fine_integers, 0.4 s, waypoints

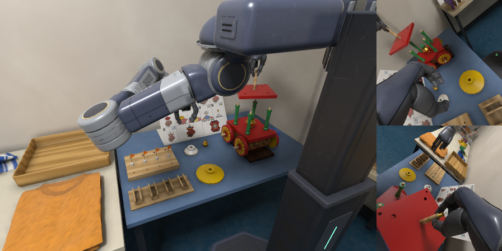R 487 -214 340, 0 -1 -100, -5 100 -1, 1, tips 15 36 124, 16 59 125, 6 45 63, -10 43 56, -22 42 51. L 334 219 243, 0 0 -100, -2 100 0, 36, tips 15 -21 124, 24 -72 125, 6 -72 126, -10 -40 66, -22 -39 60. Base. Camera -343 458 625, 82 -30 -49, -35 -94 -2
48702,-21417,34046,-843,31357,-87,136,1503,3567,12400,1645,5863,12517,630,4543,6290,-1010,4327,5573,-2190,4191,5101,33442,21879,24329,283,-31414,-6,3621,1476,-2110,12435,2363,-7223,12492,607,-7238,12566,-992,-4008,6563,-2154,-3916,5961,0,0,0

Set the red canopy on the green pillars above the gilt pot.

43150,-18018,34291,-6237,30791,-20,27,1692,5188,11767,1879,4292,11899,625,4490,6311,-1041,4273,5587,-2130,4115,5125,33429,21877,24318,284,-31417,-2,3667,1493,-2046,12444,2360,-7227,12490,606,-7232,12569,-995,-4010,6517,-2121,-3929,5881,-3,2,3
